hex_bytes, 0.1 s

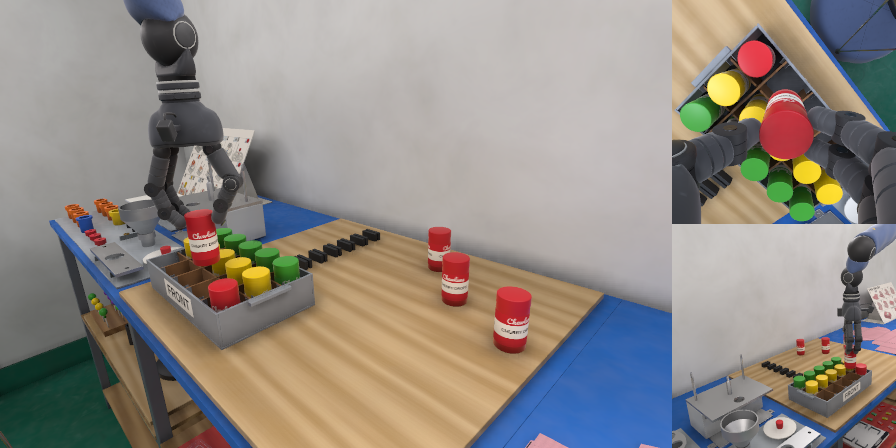R -233 183 636, 0 100 1, -100 0 5, 36, tips 0 -30 176, 15 29 178, -15 28 178. Base. Camera 388, -2 32 95, 100 5 0

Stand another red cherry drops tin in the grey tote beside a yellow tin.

81F801804800800800DC8800800800800800800800800800800800800
